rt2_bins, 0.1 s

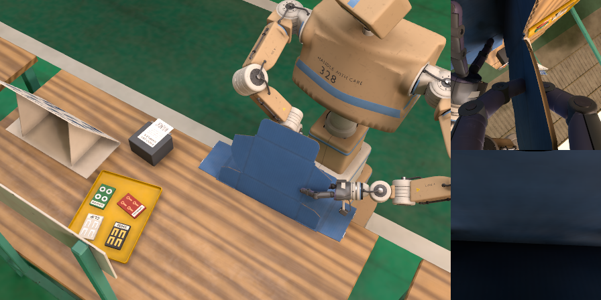R 441 -43 851, 77 19 -61, -24 97 0, 126, tips 0 -102 126, 0 103 128. L 420 77 967, 46 -86 -22, 80 29 52, 0, tips 0 7 146, 0 -6 145. Base. Camera 1230 369 2333, -46 -36 -81, -61 79 0

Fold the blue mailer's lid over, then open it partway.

0 128 128 128 128 128 128 0 128 129 128 128 128 128 120 127 122 137 112 123 255 128 128 128 128 128 128 128 128 128
